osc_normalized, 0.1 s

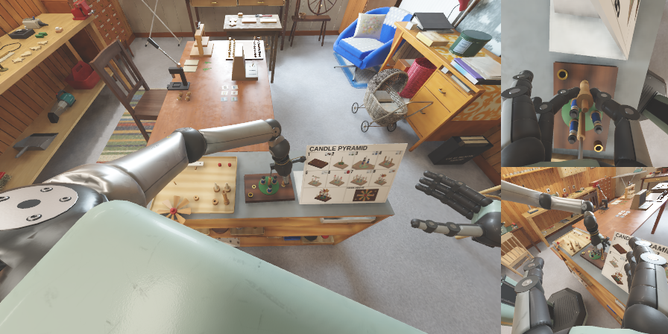R 426 -283 445, 25 93 -27, 94 -30 -14, 126, tips 0 -75 145, 23 74 147, 0 74 147, -23 74 147. L 589 36 99, 13 -23 -97, -90 -43 -2, 11, tips 0 16 144, 23 -82 144, 0 -13 146, -23 -78 145. Base. Head 22 56. Camera 121 24 835, 52 21 -83, 38 -93 0

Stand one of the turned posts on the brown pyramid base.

[0.000, 0.000, 0.000, 0.000, 0.000, 0.000, -1.00, 0.000, 0.000, 0.000, 0.000, 0.000, 0.000, 0.000, 0.000, 0.000, 0.000, 0.000, 0.000, 0.005, 0.001, -0.013, 0.000, 0.000, 0.000, 1.00, 0.000, 0.000, 0.000, 0.000, 0.000, 0.000, 0.000, 0.000, 0.000, 0.000, 0.000, 0.000, 0.000, 0.000, 0.000, 0.000, 0.000]
